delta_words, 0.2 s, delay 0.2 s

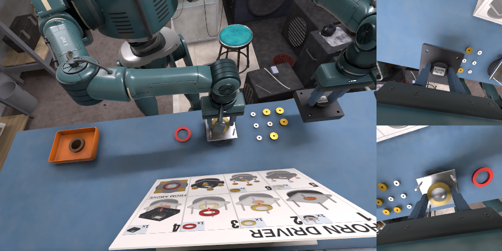R 36 520 265, -1 100 -1, -100 -1 -5, 56. L 309 457 286, 0 100 1, -100 0 -7, 41. Base. Camera 587, -12 89 45, 99 13 0

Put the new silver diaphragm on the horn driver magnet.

R left 1 down 1 away 1 close 9 L right 0 close 16 B500500500
